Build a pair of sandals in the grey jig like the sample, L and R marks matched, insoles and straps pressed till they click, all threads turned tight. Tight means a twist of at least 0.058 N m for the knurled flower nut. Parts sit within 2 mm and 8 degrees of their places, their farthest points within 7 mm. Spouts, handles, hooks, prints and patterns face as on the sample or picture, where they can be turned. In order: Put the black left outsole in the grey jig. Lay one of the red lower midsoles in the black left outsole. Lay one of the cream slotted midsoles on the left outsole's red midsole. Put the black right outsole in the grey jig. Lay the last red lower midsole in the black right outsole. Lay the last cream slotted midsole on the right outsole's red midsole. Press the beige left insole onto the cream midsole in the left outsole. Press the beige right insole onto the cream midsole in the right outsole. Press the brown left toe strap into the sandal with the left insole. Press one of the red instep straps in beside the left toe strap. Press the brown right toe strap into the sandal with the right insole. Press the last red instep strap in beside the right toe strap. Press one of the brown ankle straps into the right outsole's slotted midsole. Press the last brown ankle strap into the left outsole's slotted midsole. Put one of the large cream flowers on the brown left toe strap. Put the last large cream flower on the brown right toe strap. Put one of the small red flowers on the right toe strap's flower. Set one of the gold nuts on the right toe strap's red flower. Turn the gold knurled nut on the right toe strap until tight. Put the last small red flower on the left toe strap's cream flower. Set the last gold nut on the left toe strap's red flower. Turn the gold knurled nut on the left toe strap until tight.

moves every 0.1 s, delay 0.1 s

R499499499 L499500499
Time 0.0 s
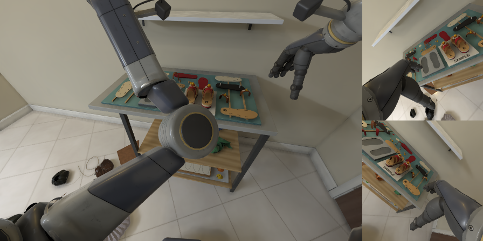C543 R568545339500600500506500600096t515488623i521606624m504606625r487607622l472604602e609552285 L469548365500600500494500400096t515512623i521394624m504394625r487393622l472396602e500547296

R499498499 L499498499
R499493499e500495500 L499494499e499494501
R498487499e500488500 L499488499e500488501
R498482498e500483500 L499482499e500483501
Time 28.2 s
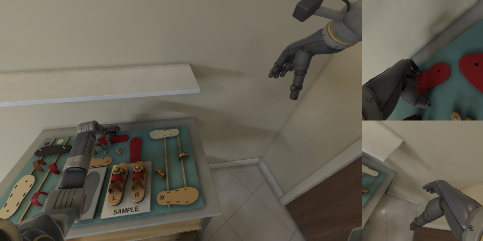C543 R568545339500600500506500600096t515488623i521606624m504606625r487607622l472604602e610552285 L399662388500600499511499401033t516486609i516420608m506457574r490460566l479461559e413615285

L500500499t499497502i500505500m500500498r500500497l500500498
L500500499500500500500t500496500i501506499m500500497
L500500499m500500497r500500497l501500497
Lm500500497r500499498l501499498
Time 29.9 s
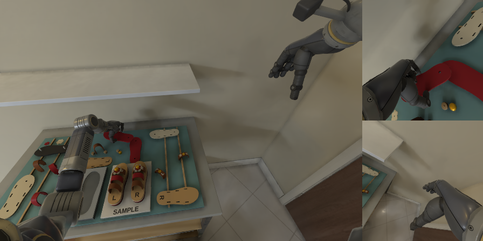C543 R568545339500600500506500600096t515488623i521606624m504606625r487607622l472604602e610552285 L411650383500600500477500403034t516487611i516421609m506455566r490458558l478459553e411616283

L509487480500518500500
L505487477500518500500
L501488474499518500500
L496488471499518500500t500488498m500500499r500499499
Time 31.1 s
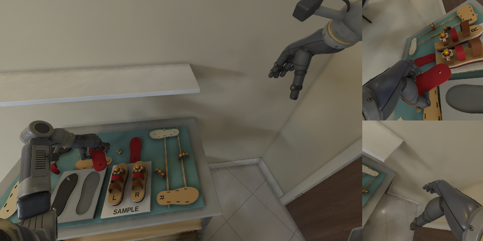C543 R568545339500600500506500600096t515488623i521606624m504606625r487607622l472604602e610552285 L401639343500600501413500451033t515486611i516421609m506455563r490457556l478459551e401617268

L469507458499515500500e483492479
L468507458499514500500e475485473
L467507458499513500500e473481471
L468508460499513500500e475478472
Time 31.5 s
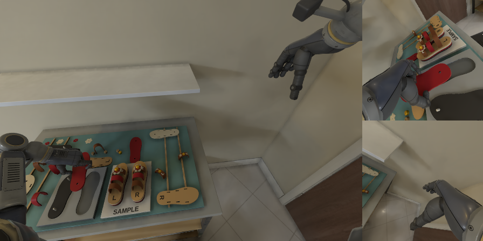C543 R568545339500600500506500600096t515488623i521606624m504606625r487607622l472604602e610552285 L387643325500600500404500471033t515486611i516421609m506455563r490457556l478459551e395614258

L470508464500511500500e478478476
L476509471500508500500e487485483
L483509479500506500500e494492492
L491508488500504500500
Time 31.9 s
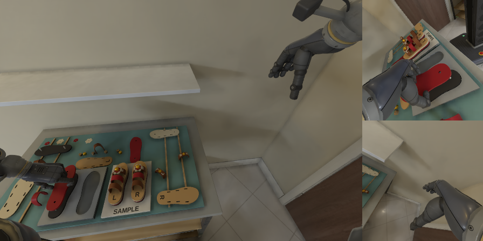C543 R568545340500600500506500600096t515488623i521606624m504606625r487607622l472604602e610552285 L375647311500600500401500486033t515486611i516421609m506455563r490457556l478459551e386606248

L496506494
L499503498
hold
hold
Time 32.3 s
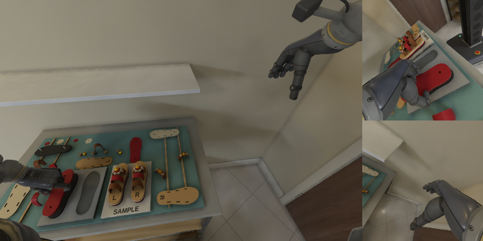C543 R568545340500600500506500600096t515488623i521606624m504606625r487607622l472604602e610552285 L373649309500600500401500488033t515486611i516421609m506455563r490457556l478459551e386606246

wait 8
L501499499
hold
hold
L503500499497500502500
L504502499494500504500
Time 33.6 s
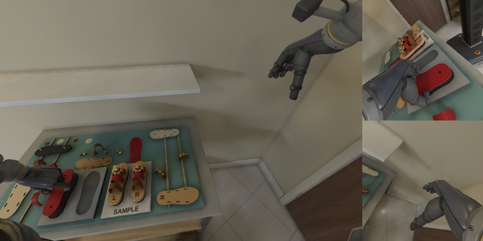C543 R568545340500600500506500600096t515488623i521606624m504606625r487607622l472604602e610552285 L373649309500600500401500488033t515486611i516421609m506455563r490457556l478459551e386606247

L503503499
L501504499
L500503498
L500502498
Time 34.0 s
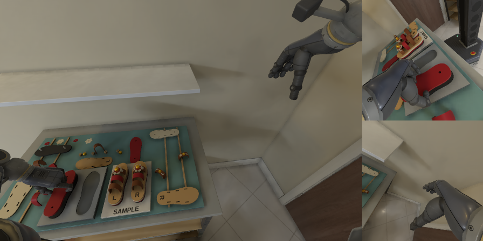C543 R568545340500600500506500600096t515488623i521606624m504606625r487607622l472604602e610552285 L374651309497600495401496488033t515486611i516421609m506455563r490457556l478459551e386606247

L501502499
L501502499
L501502499
L500502499
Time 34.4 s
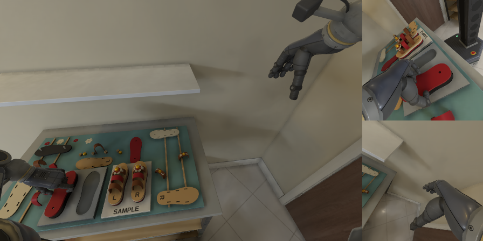C543 R568545340500600500506500600096t515488623i521606624m504606625r487607622l472604602e610552285 L374652309497600495401496488033t515486611i516421609m506455563r490457556l478459551e386606247

hold
hold
hold
L500499499
L499499499500499500500
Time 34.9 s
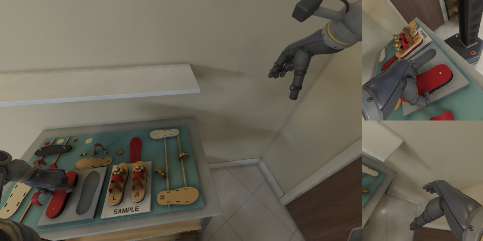C543 R568545340500600500506500600096t515488623i521606624m504606625r487607622l472604602e610552285 L374653309497600495401496488033t515486611i516421609m506455563r490457556l478459551e386606248

L500499498
hold
L502500499
L502500500
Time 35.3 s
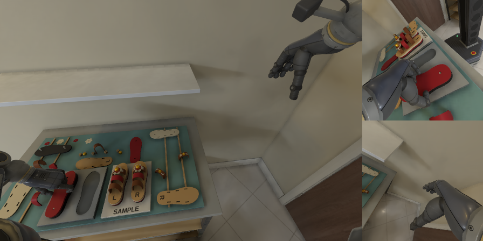C543 R568545340500600500506500600096t515488623i521606624m504606625r487607622l472604602e610552285 L374653308497600495401496487033t515486611i516421609m506455563r490457556l478459551e386606247

L501499501
L500499501
L500499500
L501499499
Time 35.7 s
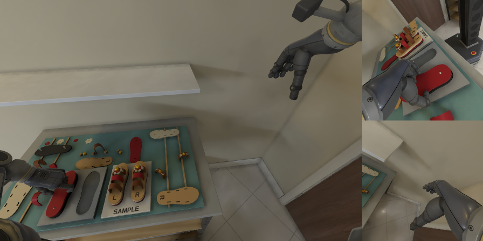C543 R568545340500600500506500600096t515488623i521606624m504606625r487607622l472604602e610552285 L374653309497600494401496487033t515487611i516421609m506455563r490457556l478459551e386606248

hold
L501499498t501488497i501510499l500499500
hold
L501499499
hold
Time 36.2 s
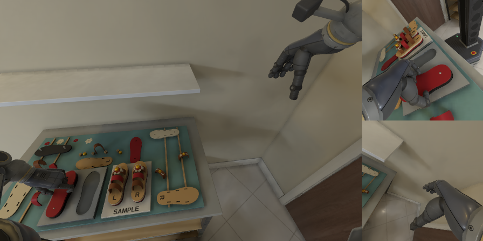C543 R568545340500600500506500600096t515488623i521606624m504606625r487607622l472604602e610552285 L374653309497600495401496487033t515486611i515421610m506455563r490457556l478458551e387606247

L500499498
L500499497
L501499497
L503500499
L502500500
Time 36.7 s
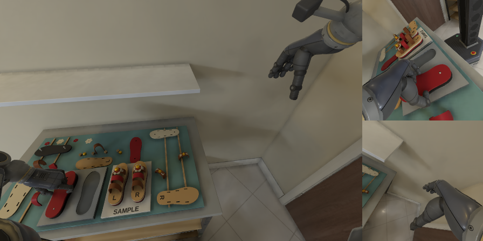C543 R568545340500600500506500600096t515488623i521606624m504606625r487607622l472604602e610552285 L374653308497600495401496487033t515486610i515421611m506455563r490457556l478458551e387606247

L501499501
L500499501
L499499500
hold
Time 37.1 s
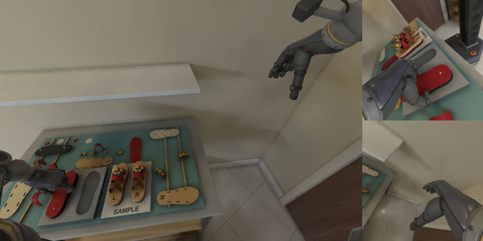C543 R568545340500600500506500600096t515488623i521606624m504606625r487607622l472604602e610552285 L374653309497600494401496487033t515487610i515421611m506455563r490457556l478458551e387606248

L501499499
hold
hold
L501496499
L501493499
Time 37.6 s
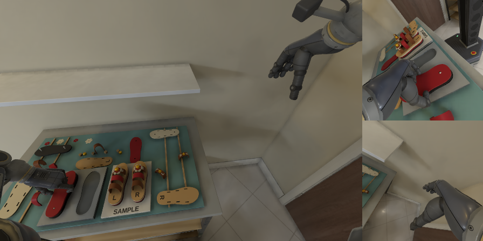C543 R568545340500600500506500600096t515488623i521606624m504606625r487607622l472604602e610552285 L374653309497600495401496487033t515487610i515421611m506455563r490457556l478458551e387606248

L501491499
L501492499
L501495499
hold
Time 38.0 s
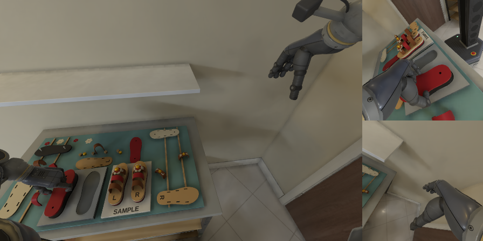C543 R568545340500600500506500600096t515488623i521606624m504606625r487607622l472604602e610552285 L374650309497600495401496487033t516486610i515421611m506455563r490457556l478458551e386606247

L500499499500501500500
hold
hold
hold
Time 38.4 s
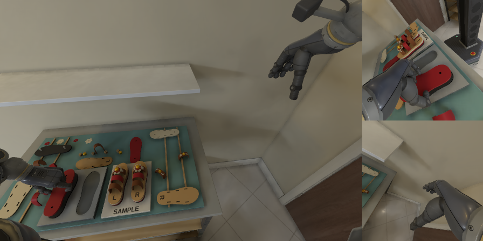C543 R568545340500600500506500600096t515488623i521606624m504606625r487607622l472604602e610552285 L374649309497600494401496488033t516486610i515421611m506455563r490457556l478458551e386606248

hold
L500500500497499499500e495494503
L500501500494498499500e492490507
L499502500495498499500
L500503499i502510496e497495502
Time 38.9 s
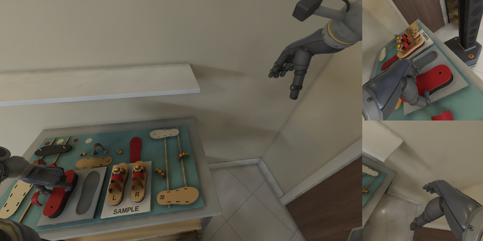C543 R568545340500600500506500600096t515488623i521606624m504606625r487607622l472604602e610552285 L374650309498599489401496487033t516486610i515421611m506455563r490457556l478458551e384603249

L501502499
L500501499
L501502499
L501502499
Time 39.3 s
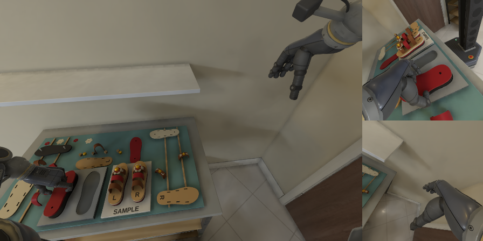C543 R568545340500600500506500600096t515488623i521606624m504606625r487607622l472604602e610552285 L374651309498599488401497486033t516486610i516421610m506455563r490457556l478458551e384602249

L501502499
L500502499
hold
hold
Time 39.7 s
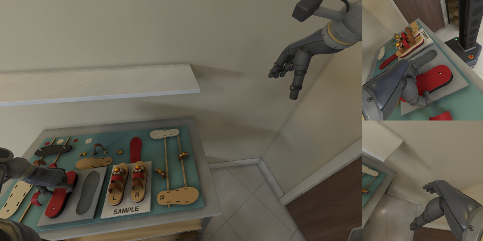C543 R568545340500600500506500600096t515488623i521606624m504606625r487607622l472604602e610552285 L374652309499599488401497486033t516486610i516421610m506455563r490457556l478458551e384603249

hold
L500499499
L500499498500499500500
hold
L502499498
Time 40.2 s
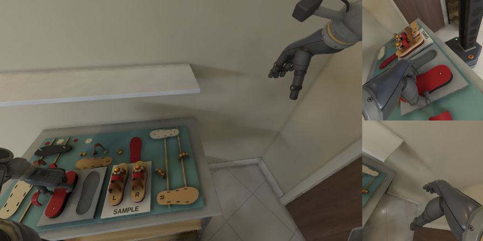C543 R568545340500600500506500600096t515488623i521606624m504606625r487607622l472604602e610552285 L374652309499599488401497486033t516486610i516421610m506455563r490457556l478458551e384603249

L502499500
hold
L500499501
hold
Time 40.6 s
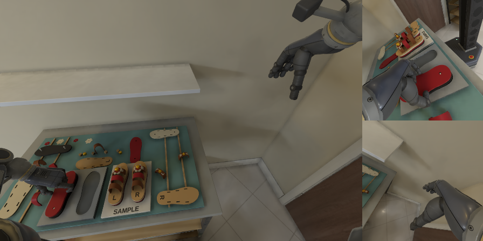C543 R568545340500600500506500600096t515488623i521606624m504606625r487607622l472604602e610552285 L374652309499599488401497485033t515487610i516421610m506455563r490457556l478458551e384603249

L500499499
L501499499500501500500
hold
hold
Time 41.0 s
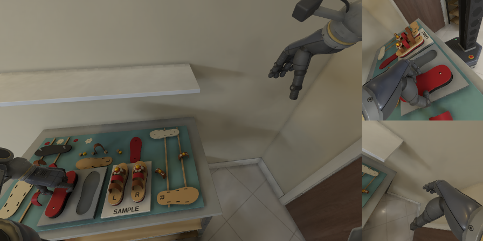C543 R568545340500600500506500600096t515488623i521606624m504606625r487607622l472604602e610552285 L374652309499599488401497486033t516487610i516421610m506455563r490457556l478458551e384603249

L501502499
L501505499
L501507499
L501506499
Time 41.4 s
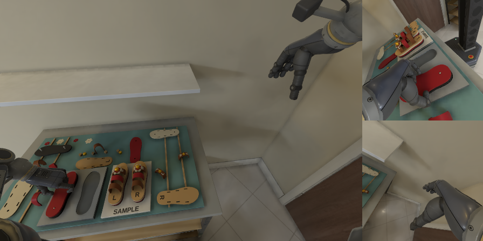C543 R568545340500600500506500600096t515488623i521606624m504606625r487607622l472604602e610552285 L374654309499599488401497486033t516487610i516421610m506455563r490457556l478458551e384603250

L501504499
Lt501491498i500507498
Lt500497500i500503500
Lt500501501i500499501
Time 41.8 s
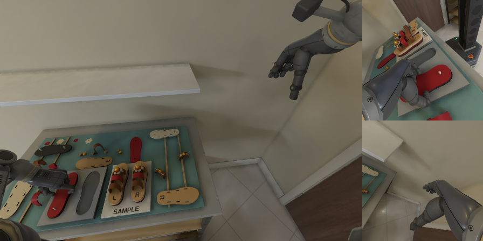C543 R568545340500600500506500600096t515488623i521606624m504606625r487607622l472604602e610552285 L374656309499599488401497486033t516487610i516421610m506455563r490457556l478458551e385604250

Lt500502504i500498504
Lt499504506i500496506
Lt500504505i500495507m500501504r500501502l500501501
Lm500501505r500500503l500500502
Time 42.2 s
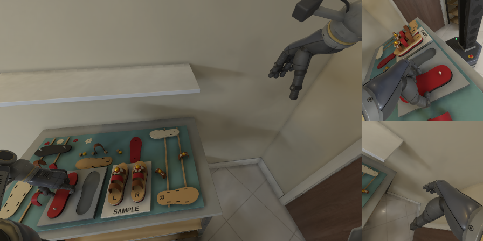C543 R568545340500600500506500600096t515488623i521606624m504606625r487607622l472604602e610552285 L374656309499599488401497486038t515490615i516418615m506455563r490457556l478458551e385604250

Lm500501505r500500503l500500503
Lt500501501i499499501m500500505r500502505l501501503
Lm500500505r500501504l501501503
Lm500500504l501503504
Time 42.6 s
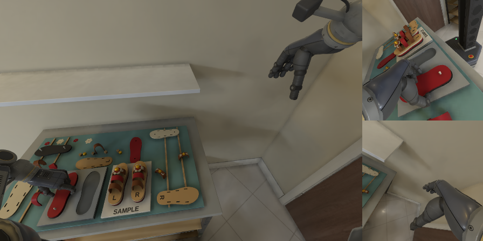C543 R568545340500600500506500600096t515488623i521606624m504606625r487607622l472604602e610552285 L374656309499599488401497486041t515492617i515415619m506457570r490458561l478459555e385604250

Lr500500502l501502503
Lm500500501l501501503
L500499499m500500501r500500502l500500502
L500496499r500501501
L502492500501499501500t500501501i500499501r500501501
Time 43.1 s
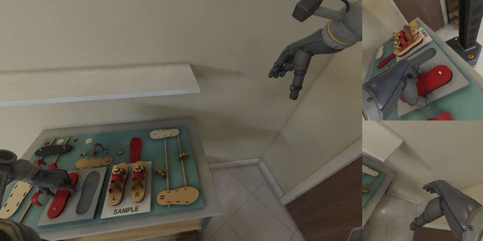C543 R568545340500600500506500600096t515488623i521606624m504606625r487607622l472604602e610552285 L374656309499599488401497486042t515492618i515414619m506457574r490458564l479461559e385604250

L507487505501497501500
L514483511500494501500r500501501
L523483519501490501500
L530485525501487501500e505507502
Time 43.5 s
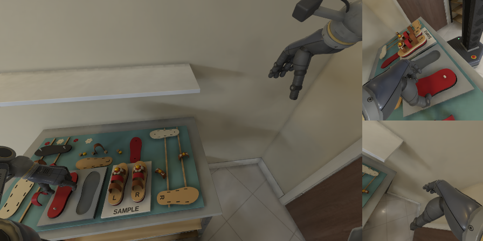C543 R568545340500600500506500600096t515488623i521606624m504606625r487607622l472604602e610552285 L377651311498599488402496482043t515493619i515413620m506457574r490460565l478461560e385604249

L535488529501484501500e507509504
L538491532502483501500e510511506
L540493533502482501500e511512509
L540494533502482502500e510511511
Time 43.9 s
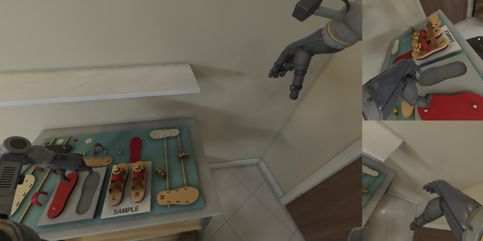C543 R568545340500600500506500600096t515488623i521606624m504606625r487607622l472604602e610552285 L391645324499599490408495460043t515493619i515413620m506457574r490460566l478461560e388608251

L540495533502482502500
L539496533502482501500
L539498533502482501500
L539500533502482501500
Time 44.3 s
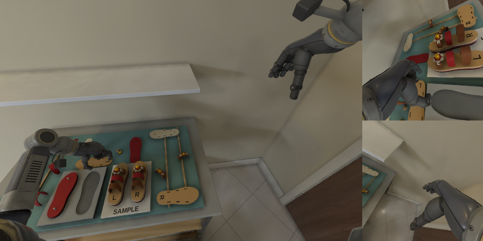C543 R568545339500600500506500600096t515488623i521606624m504606625r487607622l472604602e610552285 L408643339498600492423494437043t515493619i515413620m506457574r490460566l478461560e392612256

L540501533502482501500
L539502533502482501500e510502523
L539503533502482501500e510500525
L539503534502482501500
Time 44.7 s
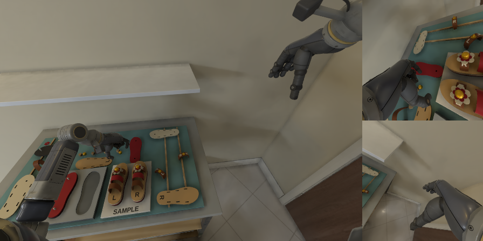C543 R568545339500600500506500600096t515488623i521606624m504606625r487607622l472604602e610552285 L425644354499600493442494419043t515493619i515413620m506457574r490460566l478461560e397614265

L539503534502482500500
L539504533502482500500
L538504533502482501500
L538504533502481501500
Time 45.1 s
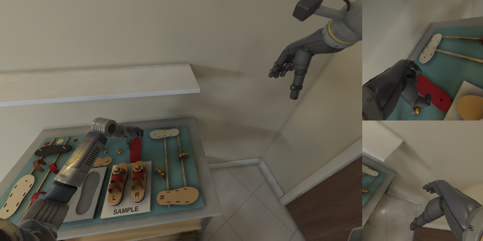C543 R568545339500600500506500600096t515488623i521606624m504606625r487607622l472604602e610552285 L443645369500600495466496406043t515493619i515413620m506457574r490460566l478461560e404614278

L538504534502481501500
L538504533502482501500e529485538
L537505532502483500500
L534505531502483500500
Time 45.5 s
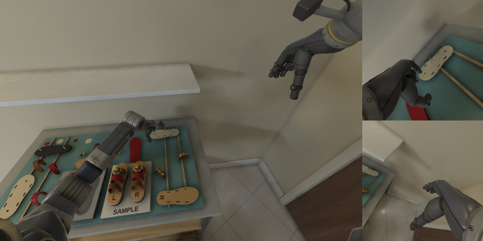C543 R568545339500600500506500600096t515488623i521606624m504606625r487607622l472604602e609552285 L460648383499600497492497400043t515493619i515413620m506457574r490460566l478461560e415610293

L528507525501486500500
L520507518501490500500
L510506510501493500500
L504505504
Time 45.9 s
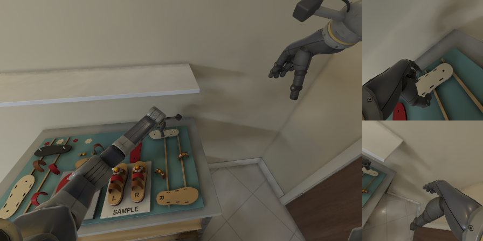C543 R568545339500600500506500600096t515488623i521606624m504606625r487607622l472604602e609552285 L473651395500600499512499401043t515493619i515413620m506457574r490460566l478461560e429604304

hold
hold
hold
L499500499
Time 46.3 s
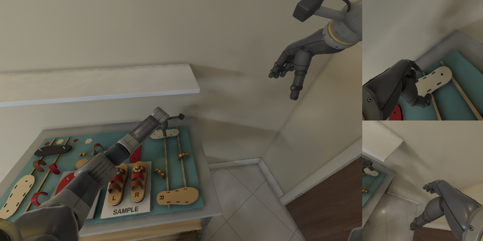C543 R568545339500600500506500600096t515488623i521606624m504606625r487607622l472604602e609552285 L474652396500600499515499401043t515493619i515413620m506457574r490460566l478461560e432604305

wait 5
L498499499
hold
hold
hold
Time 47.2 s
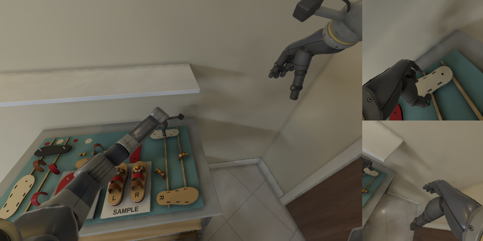C543 R568545339500600500506500600096t515488623i521606624m504606625r487607622l472604602e609552285 L474652396500600499515499401043t515493619i515413620m506457574r490460566l478461560e431604305

L499503499
L499507499
L499511498500499501500
L499512498
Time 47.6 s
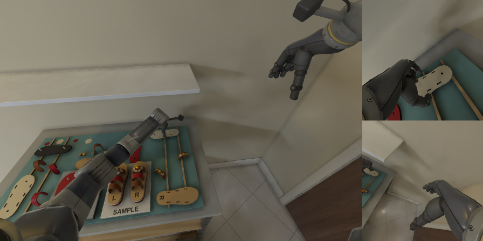C543 R568545339500600500506500600096t515488623i521606624m504606625r487607622l472604602e609552285 L474654396500600499515499401043t515493619i515413620m506457574r490460566l478461560e432604305

L499509499501500500500
L499505499t499497497i500504494
L499504499t499495492i500505492
L499504499t500495492i500504492
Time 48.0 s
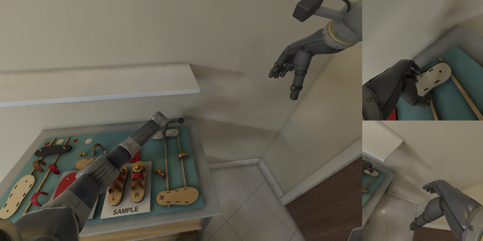C543 R568545339500600500506500600096t515488623i521606624m504606625r487607622l472604602e609552285 L473658396499600500516500401039t515491617i515417616m506457574r490460566l478461560e432605304

L500504499t501496493i501504493
L500504499t501495495i501505496
Lt500498499i500501500
Lt499497502i500505501m500500499r500500499l500500499
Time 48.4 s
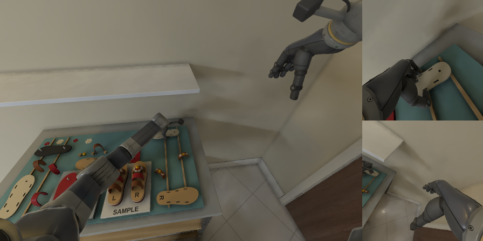C543 R568545339500600500506500600096t515488623i521606624m504606625r487607622l472604602e609552285 L473660396499600500516500401033t516486608i515419609m506457574r490460566l478461560e433606304

Lt499493501i501510499m500500497r500500497l501500497
L499499499t500494501i501509499
Lt500497501i501505499m500500497r500500497l501499497
Lt500496500m500500497
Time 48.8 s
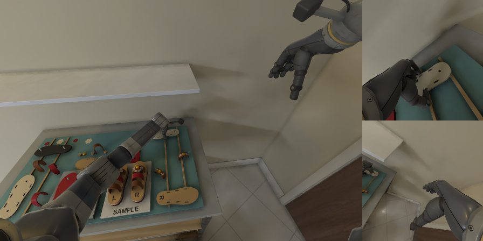C543 R568545339500600500506500600096t515488623i521606624m504606625r487607622l472604602e609552285 L473660396500600500516500401033t515486610i515420610m506457571r490460563l479461557e433606304

Lr500499498l500499499
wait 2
L499499498
L499497498
L496492496500501500500
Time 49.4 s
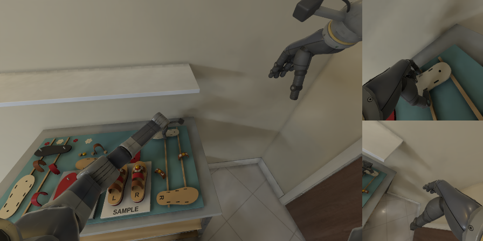C543 R568545339500600500506500600096t515488623i521606624m504606625r487607622l472604602e609552285 L473659396499600500516500401033t515486610i516420610m506457569r490459561l479460555e433606304

L493486493500503500500
L485482487500506500500t500494499i500506499m500499499l500500499e478503492
L478481480500510500500r499499499e470506485
L470483474500513500500t500493499i501507498m500500498r499499498l500500499e465510476
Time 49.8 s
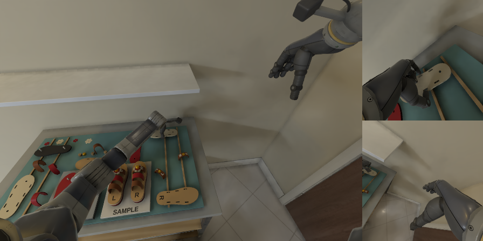C543 R568545339500600500506500600096t515488623i521606624m504606625r487607622l472604602e609552285 L470654393499600500511500401033t515486611i516421610m506456568r490459561l479460555e427607302

L465484469500516500500
L462485467500517500500t500491499i501508498m500500498r500499498l500499498
L462485466500518499500
L463486466499518499500t500489498i501510498m500499498r500499498
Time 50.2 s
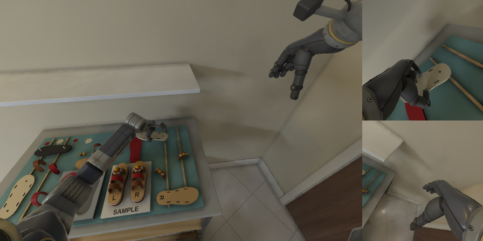C543 R568545339500600500506500600096t515488623i521606624m504606625r487607622l472604602e610552285 L456647381499600501489501401033t515487611i516421610m506456566r490458559l478459554e412612289

L463486467499517500500
L462485467499517500500e477499471
L462485466499518500500t501489498m500500498r500500498l500500499e478496471
L462486466500518500500e481496473
